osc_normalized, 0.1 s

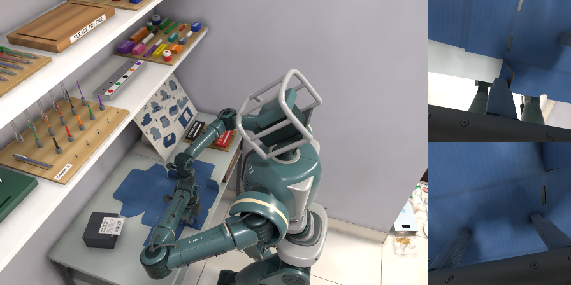R 423 -39 765, 0 0 -100, 0 -100 0, 100. L 335 111 808, 0 -3 -100, 0 -100 3, 0. Base. Camera -54 819 1984, 27 -68 -68, -93 -36 -1

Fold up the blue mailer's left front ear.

[0.000, 0.000, 0.000, 0.000, 0.000, 0.000, -0.82, -0.005, -0.064, -0.035, -0.101, 0.000, 0.000, 1.00, 0.000, 0.000, 0.000]
